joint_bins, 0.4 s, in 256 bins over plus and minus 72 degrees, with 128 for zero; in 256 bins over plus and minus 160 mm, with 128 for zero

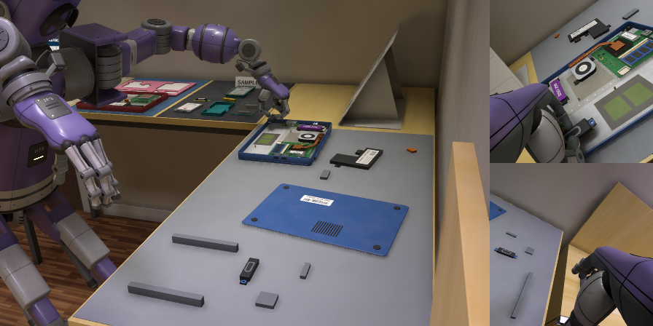R joints 119 58 -57 119 -110 97 -126, 514 -215 219, 0 0 -100, 100 0 0, 96, tips 15 -12 123, 21 106 124, 4 106 125, -13 107 122. L joints 111 114 -90 88 105 -52 -16, 307 636 38, -14 -7 -99, -96 -22 15, 6, tips 19 -32 107, 18 -60 108, 6 -45 62, -10 -43 56. Torso joints 315. Base. Camera 1077 -596 514, -54 75 -39, 82 57 -5

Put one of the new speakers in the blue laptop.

128 128 128 128 128 128 128 255 128 128 128 128 128 128 128 128 128 128 128 128 127 128 126 128 126 133 134 0 128 128 128 128 128 128 128 128 128 128 128 128 128 128 128 128
